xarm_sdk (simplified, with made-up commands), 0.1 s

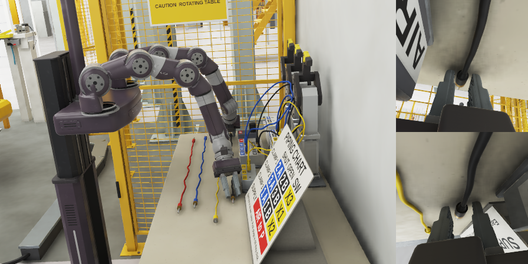R 504 -233 19, 17 -65 -74, 96 26 -1, 28. L 504 425 20, 0 61 -79, -100 0 0, 22. Base. Camera 521 -1586 702, -8 95 -31, 99 6 -8
right.set_servo_cartesian([503.7, -233.0, 19.0, -179.2, 42.3, 105.7])
right.set_gripper_position(255)
left.set_servo_cartesian([504.4, 425.2, 19.5, 179.7, 37.5, -90.2])
left.set_gripper_position(195)
base.move(0.0, 0.0, 0.0)

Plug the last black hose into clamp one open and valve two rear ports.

right.set_servo_cartesian([503.7, -232.9, 19.0, -179.2, 42.3, 105.8])
left.set_servo_cartesian([504.7, 425.5, 19.2, 179.7, 37.4, -90.2])
base.move(-0.1, 0.1, 0.0)
